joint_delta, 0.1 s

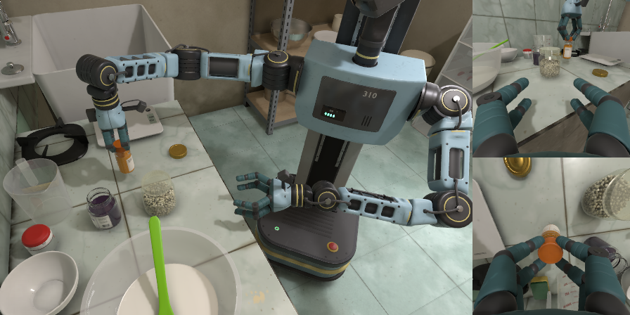R joints 81 79 -59 71 -98 110 134, 431 -573 137, 0 2 -100, 80 60 1, 15, tips 19 -17 129, 19 14 128, -19 13 128, -19 -15 128. L joints 53 17 -82 101 24 -12 122, 421 -219 72, 26 -96 -13, -96 -27 0, 65, tips 18 41 131, 19 -41 131, -19 -41 131, -19 40 131. Torso joints 462. Camera 931 -73 731, -68 -22 -70, -35 94 4

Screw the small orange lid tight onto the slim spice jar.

R539443457338445463469485t499514494i502474485m502476487r502528484 L501501499501496501505501t500500500i500500500m500500500r500500500
